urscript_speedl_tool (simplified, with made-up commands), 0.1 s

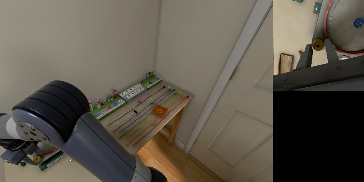R -439 558 238, 0 100 0, 23 0 97, 31. Base. Camera 1428, 0 62 79, 100 0 0

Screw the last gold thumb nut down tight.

speedl(in_tool([-0.001, 0.000, 0.000, 0.03, 0.05, -2.21]), a=5)
rq_move(184)
set_base([0.000, 0.000, 0.00])
